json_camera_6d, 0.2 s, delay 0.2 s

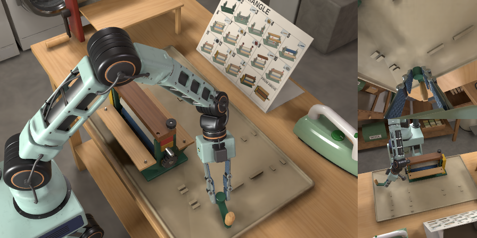R 117 215 1222, 11 92 38, 97 -18 16, 29. Base. Camera 1112, 0 -66 -75
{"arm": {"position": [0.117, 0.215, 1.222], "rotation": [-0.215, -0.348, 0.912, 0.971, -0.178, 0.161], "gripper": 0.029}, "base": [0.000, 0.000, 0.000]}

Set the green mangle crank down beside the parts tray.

{"arm": {"position": [0.117, 0.220, 1.228], "rotation": [-0.215, -0.332, 0.918, 0.971, -0.175, 0.164], "gripper": 0.000}, "base": [0.000, 0.000, 0.000]}
